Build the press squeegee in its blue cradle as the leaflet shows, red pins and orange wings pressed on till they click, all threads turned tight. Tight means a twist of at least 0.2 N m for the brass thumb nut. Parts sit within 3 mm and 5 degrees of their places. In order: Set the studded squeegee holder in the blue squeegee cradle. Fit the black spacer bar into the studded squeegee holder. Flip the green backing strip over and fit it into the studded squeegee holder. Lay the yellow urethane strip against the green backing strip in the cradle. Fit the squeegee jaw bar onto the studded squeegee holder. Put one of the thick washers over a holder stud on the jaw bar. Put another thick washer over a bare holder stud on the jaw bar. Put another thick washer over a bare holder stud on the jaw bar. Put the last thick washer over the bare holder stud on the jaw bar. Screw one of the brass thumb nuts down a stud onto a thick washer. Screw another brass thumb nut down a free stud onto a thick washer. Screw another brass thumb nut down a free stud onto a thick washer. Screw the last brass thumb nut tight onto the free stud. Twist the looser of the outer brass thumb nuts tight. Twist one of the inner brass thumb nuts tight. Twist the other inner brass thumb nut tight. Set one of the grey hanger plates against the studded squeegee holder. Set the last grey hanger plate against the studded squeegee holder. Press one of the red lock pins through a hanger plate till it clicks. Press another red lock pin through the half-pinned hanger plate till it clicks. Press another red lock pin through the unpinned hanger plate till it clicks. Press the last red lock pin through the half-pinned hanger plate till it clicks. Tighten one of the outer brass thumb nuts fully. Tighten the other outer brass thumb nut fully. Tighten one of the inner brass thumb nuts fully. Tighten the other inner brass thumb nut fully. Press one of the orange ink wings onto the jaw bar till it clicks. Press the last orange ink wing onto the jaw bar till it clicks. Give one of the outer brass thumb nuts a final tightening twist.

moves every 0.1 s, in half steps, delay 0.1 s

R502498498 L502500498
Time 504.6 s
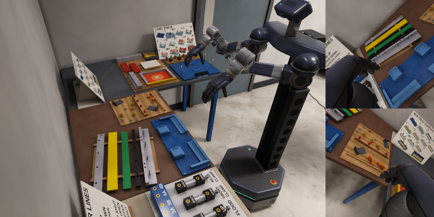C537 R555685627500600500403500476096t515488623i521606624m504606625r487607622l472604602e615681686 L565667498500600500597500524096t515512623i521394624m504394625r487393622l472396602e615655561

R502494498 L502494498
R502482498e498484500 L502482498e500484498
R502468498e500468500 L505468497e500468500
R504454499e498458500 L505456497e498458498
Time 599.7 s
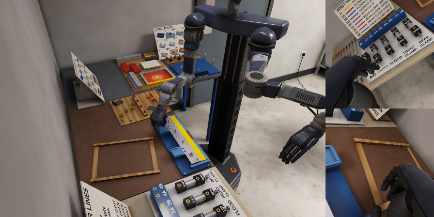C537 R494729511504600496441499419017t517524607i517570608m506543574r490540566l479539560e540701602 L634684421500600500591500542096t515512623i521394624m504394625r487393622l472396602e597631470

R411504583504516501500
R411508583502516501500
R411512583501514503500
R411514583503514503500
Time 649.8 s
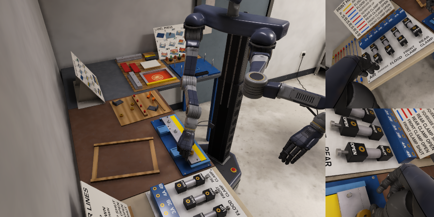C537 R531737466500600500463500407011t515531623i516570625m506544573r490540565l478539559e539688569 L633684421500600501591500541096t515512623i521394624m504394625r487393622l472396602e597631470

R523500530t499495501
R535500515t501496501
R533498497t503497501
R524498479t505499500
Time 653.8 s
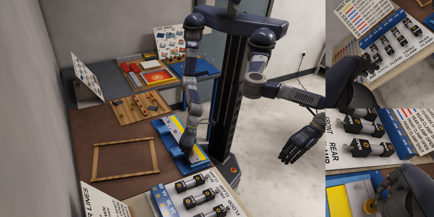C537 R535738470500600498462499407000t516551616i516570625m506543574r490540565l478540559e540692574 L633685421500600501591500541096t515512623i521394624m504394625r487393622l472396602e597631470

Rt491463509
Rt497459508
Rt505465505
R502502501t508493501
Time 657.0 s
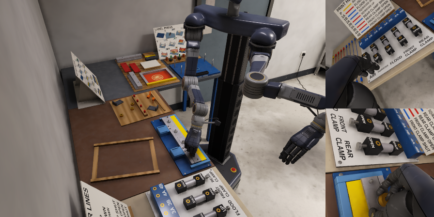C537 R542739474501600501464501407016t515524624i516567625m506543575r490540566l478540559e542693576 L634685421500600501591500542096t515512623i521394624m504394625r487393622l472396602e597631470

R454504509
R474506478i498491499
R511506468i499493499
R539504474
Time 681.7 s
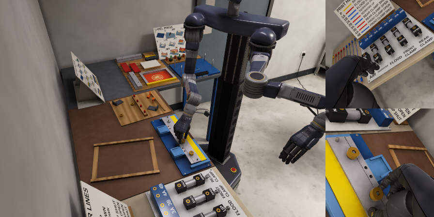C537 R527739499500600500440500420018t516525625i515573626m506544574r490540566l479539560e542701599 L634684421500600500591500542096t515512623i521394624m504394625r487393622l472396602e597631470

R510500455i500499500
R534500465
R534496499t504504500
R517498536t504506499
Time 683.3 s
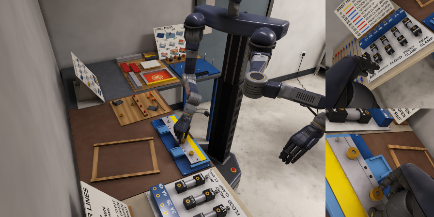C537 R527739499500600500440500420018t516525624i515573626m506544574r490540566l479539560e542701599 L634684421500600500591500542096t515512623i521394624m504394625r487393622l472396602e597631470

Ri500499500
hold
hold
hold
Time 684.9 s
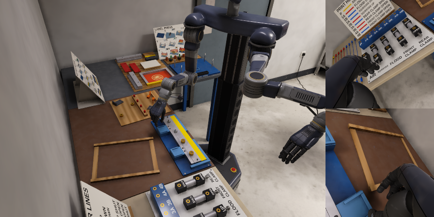C537 R494729522500600500440500420020t515522625i515571626m506544574r490540566l479539560e545702608 L634684421500600500591500541096t515512623i521394624m504394625r487393622l472396602e597631470

R404500568
R404502568
R404502568
R406504568
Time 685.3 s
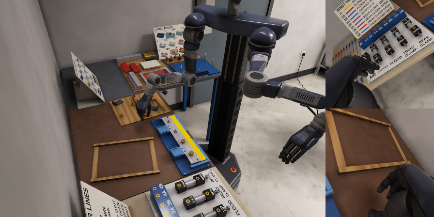C537 R473729536500600500440500420020t515522625i515571626m506544574r490540566l479539560e542701606 L634684421500600500591500541096t515512623i521394624m504394625r487393622l472396602e597631470

R406506568
R406508568
R406510568
R409514565
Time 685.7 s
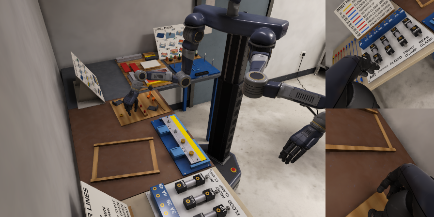C537 R449730553500600500440500420020t515522625i515571626m506544574r490540566l479539560e532700601 L634684421500600500591500541096t515512623i521394624m504394625r487393622l472396602e597631470

R420518557
R437522546
R465526528
R488528510
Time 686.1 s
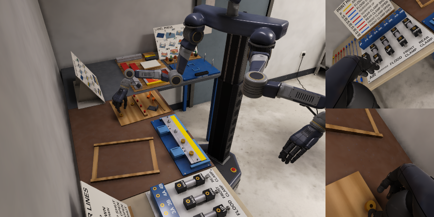C537 R431735565500600500440500420020t515522625i515571626m506544574r490540566l479539560e519695599 L633684421500600500591500541096t515512623i521394624m504394625r487393622l472396602e597631470

R499518504
R502506501
hold
hold
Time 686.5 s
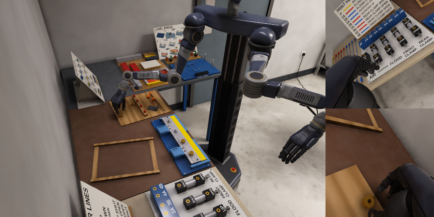C537 R429739566500600500440500420020t515522625i515571626m506544574r490540566l479539560e518695599 L634684421500600500591500541096t515512623i521394624m504394625r487393622l472396602e597631470

hold
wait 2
R504500501
hold
R502498501
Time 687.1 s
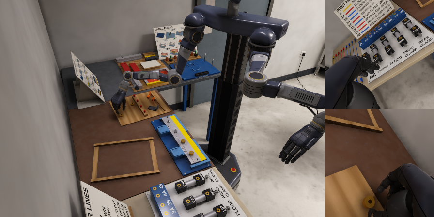C537 R430739566500600500440500420020t515522625i515571626m506544574r490540566l479539560e518695599 L634684421500600500591500541096t515512623i521394624m504394625r487393622l472396602e597631470

hold
hold
R499512502
R498524499
R500526500
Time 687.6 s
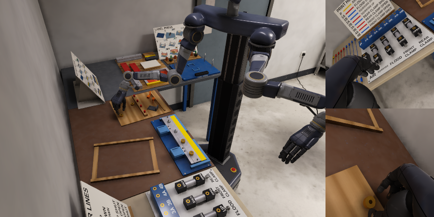C537 R430740566500600500440500420020t515522625i515571626m506544574r490540566l479539560e519695599 L634684421500600500591500541096t515512623i521394624m504394625r487393622l472396602e597631470

R499522502
R501520503
R501516503
R501510503
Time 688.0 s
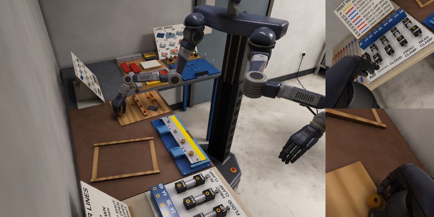C537 R429745565500600500440500420020t515522625i515571626m506544574r490540566l479539560e518695599 L634684421500600500591500541096t515512623i521394624m504394625r487393622l472396602e597631470

hold
R502500501
Rt500506500i500495500
Rt500507500i500494500
Rt500507500i500494500
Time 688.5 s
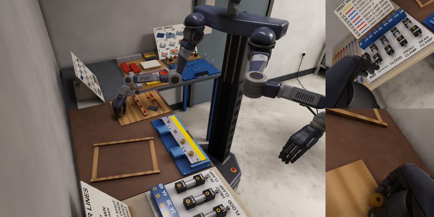C537 R429747565500600500440500420019t515523625i515571626m506544574r490540566l479539560e519695599 L634684421500600500591500541096t515512623i521394624m504394625r487393622l472396602e597631470

Rt500506500i500494500
Rt500506500i500494500
Rt500503499i500497499
Rt501507497i501493497m500500499r500500499l500501499
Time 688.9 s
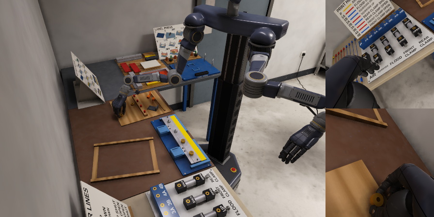C537 R430747565500600500440500420010t515530625i515565626m506544574r490540566l479539560e519695599 L634684421500600500591500541096t515512623i521394624m504394625r487393622l472396602e597631470

Rt501512496i502489496m500500497r500500497l501500497
Rt502513496i502488496
Rt501512497m500500497r500500497l501501497
Rm500500497r500500497l501500497
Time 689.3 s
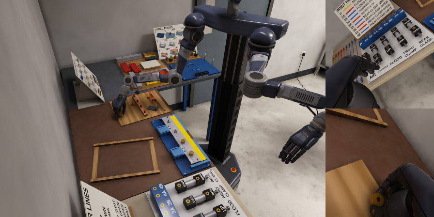C537 R429747565500600500440500420009t515530624i515564625m506544571r491540563l479539557e519695599 L634684421500600500591500541096t515512623i521394624m504394625r487393622l472396602e597631470

Ri501489497m500500497
Rm500500497r500500497l500500498
R499496502
R499482502m500500497r499500497l500500498
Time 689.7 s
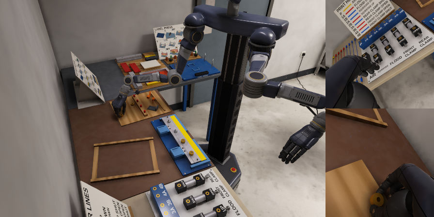C537 R430747565500600500440500420009t515530624i515564625m506544568r491540560l479539554e519695599 L634684421500600500591500541096t515512623i521394624m504394625r487393622l472396602e597631470

R504466499
R520458490i502489497m500500497r500501498l500501498
R541456481
R565456468m500501498
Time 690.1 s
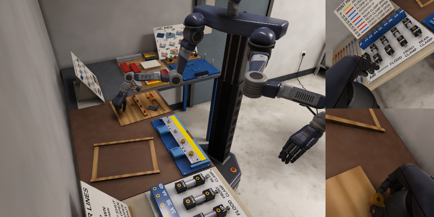C537 R432740564500600500440500420009t515530624i515564625m506544565r490540557l479540552e520696599 L633684422500600500591500541096t515512623i521394624m504394625r487393622l472396602e597631470

R582460459m500501498r499501499l500501499
R595466453
R598472450
R599476448r500502499l500501500
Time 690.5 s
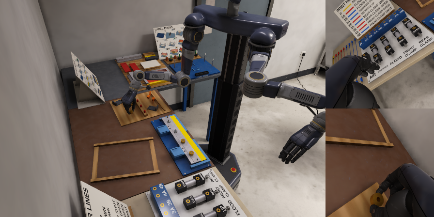C537 R451731554499600500440500420009t515530624i516564625m507545563r490541556l478541551e532700601 L634684421500600500591500542096t515512623i521394624m504394625r487393622l472396602e597631470

R601478449
R601482449
R601484449
R602486447
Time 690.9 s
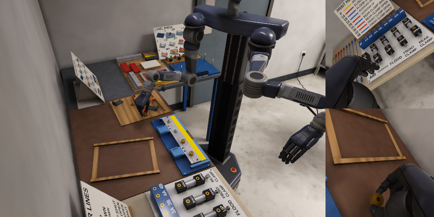C537 R473727542499600500440500420009t515530624i516564625m507545563r490543556l478542551e544702608 L634684421500600500591500541096t515512623i521394624m504394625r487393622l472396602e597631470

R602488447
R601492449
R601496449
R599502448
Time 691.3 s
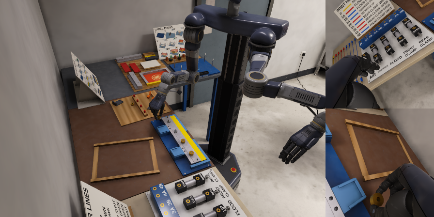C537 R496725530499600500440500420009t515530624i516564625m507545563r490543556l478542551e549702613 L634684421500600500591500541096t515512623i521394624m504394625r487393622l472396602e597631470

R596508451
R582518459499500497500
R565526468
R536534483
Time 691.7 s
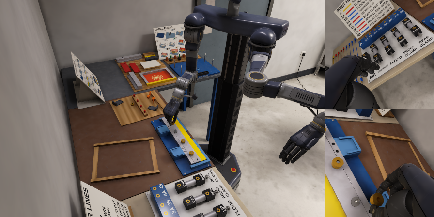C537 R515728520500600500440500420009t515530624i516564625m507545563r490543556l478542551e547702614 L634684421500600500591500541096t515512623i521394624m504394625r487393622l472396602e597631470

R512532496
R501520503
hold
hold
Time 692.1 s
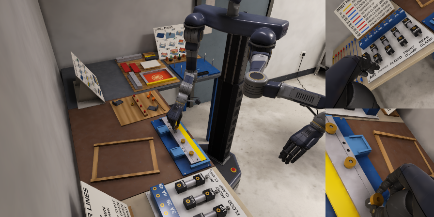C537 R519733518500600500440500420009t515530624i516564625m507545563r490543556l478542551e548702615 L634684421500600500591500541096t515512623i521394624m504394625r487393622l472396602e597631470

hold
hold
hold
R499498504
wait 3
R499502504t502512497
R499506504
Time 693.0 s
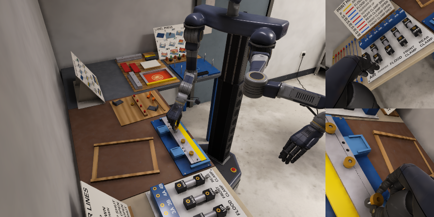C537 R518733518501600500440500420009t515530624i516564625m507545563r490543556l478542551e548702615 L634684421500600500591500541096t515512623i521394624m504394625r487393622l472396602e597631470

R499508504
R499508504
R501510503
R501510503
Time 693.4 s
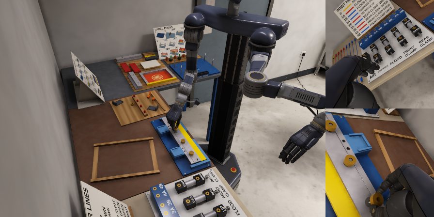C537 R518735519501600500440500420009t515531624i516564625m507545563r490543556l478542551e548702615 L634684421500600500591500541096t515512623i521394624m504394625r487393622l472396602e597631470

R501508503
hold
hold
hold
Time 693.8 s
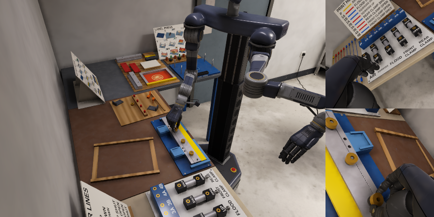C537 R518737518501600500440500420009t515530624i516564625m507545563r490543556l478542551e548702616 L634684421500600500591500541096t515512623i521394624m504394625r487393622l472396602e597631470

Rt501507498i501493498
Rt500501500i500499500
Rt500499500i500501500
Rt500498500i500502500
Rt500497500i500503500
Rt500496500i500504500
Rt500496500i500502500m500499502r500499501l500499501
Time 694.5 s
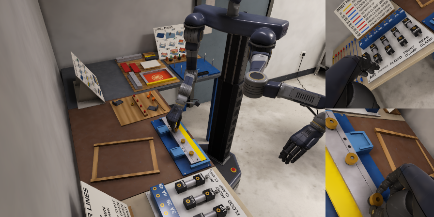C537 R518737518501600500440500420013t515528625i515567625m507545563r490543556l478542551e548702616 L634684421500600500591500541096t515512623i521394624m504394625r487393622l472396602e597631470

Rm500499506r500499502l500500503
Rr500498506l500499504
Rm500500506r500499504l501498506
R499500496m500500502r500497504
